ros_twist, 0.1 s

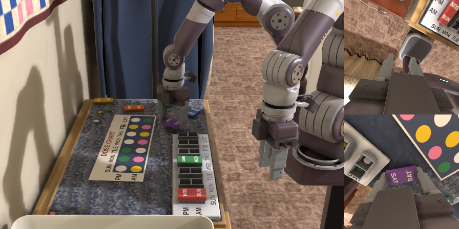R 421 -180 830, 1 0 -100, 82 -57 1, 69. L 213 316 963, 0 0 -100, 25 -97 0, 40. Base. Camera 430 1117 1466, 0 -90 -43, -100 0 0

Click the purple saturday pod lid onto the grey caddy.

right_twist: {linear: {x: -0.052, y: 0.089, z: 0.060}, angular: {x: -0.01, y: -0.01, z: 0.69}}
right_gripper: {position: 0.059}
left_twist: {linear: {x: 0.000, y: 0.000, z: 0.000}, angular: {x: 0.00, y: 0.00, z: 0.00}}
left_gripper: {position: 0.040}
cmd_vel: {linear: {x: 0.000, y: 0.000}, angular: {z: 0.00}}
